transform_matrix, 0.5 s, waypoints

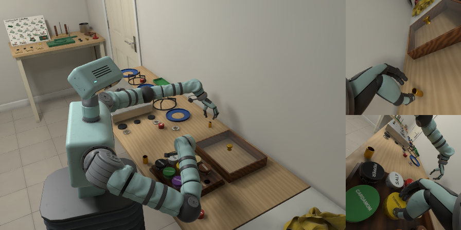R 392 27 69, 0 0 -100, 26 97 0, 26, tips 12 20 104, 19 58 105, 5 59 105. L 657 372 74, 0 0 -100, -79 61 0, 32, tips 13 -17 105, 20 -62 105, 5 -62 105. Base. Camera 117 -1016 969, 19 84 -51, 97 -25 -4
right matrix: -0.965 0.261 0.003 0.392 0.261 0.965 0.004 0.027 -0.001 0.005 -1.000 0.069; gripper: 0.026; thumb: 0.012 0.020 0.104; index: 0.019 0.058 0.105; middle: 0.005 0.059 0.105
left matrix: -0.607 -0.795 0.002 0.657 -0.795 0.607 0.001 0.372 -0.002 -0.001 -1.000 0.074; gripper: 0.032; thumb: 0.013 -0.017 0.105; index: 0.020 -0.062 0.105; middle: 0.005 -0.062 0.105
base: 0.000 0.000 0.000

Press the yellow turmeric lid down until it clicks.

right matrix: -0.966 0.260 -0.002 0.404 0.260 0.966 0.001 0.049 0.002 0.000 -1.000 0.081; gripper: 0.003; thumb: 0.013 0.029 0.102; index: 0.020 0.054 0.105; middle: 0.005 0.055 0.104
left matrix: -0.608 -0.794 -0.001 0.660 -0.794 0.608 0.000 0.373 0.001 0.001 -1.000 0.071; index: 0.020 -0.061 0.105; middle: 0.005 -0.061 0.105
